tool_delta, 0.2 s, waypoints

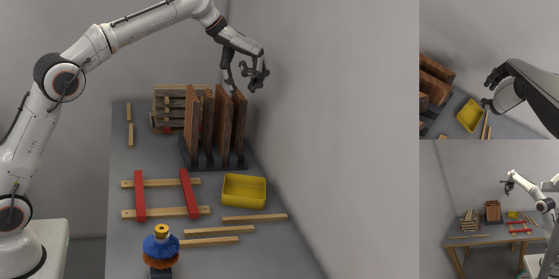R 131 395 1191, 11 99 -1, 98 -11 16, 36, tips 21 37 176, 33 95 178, 9 95 178, -14 57 94, -30 55 84. Base. Camera 741, 3 44 90, 100 -8 0

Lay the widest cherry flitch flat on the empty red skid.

R554499502495501499499t500500500m500500500r500500500l500500500 B500500500
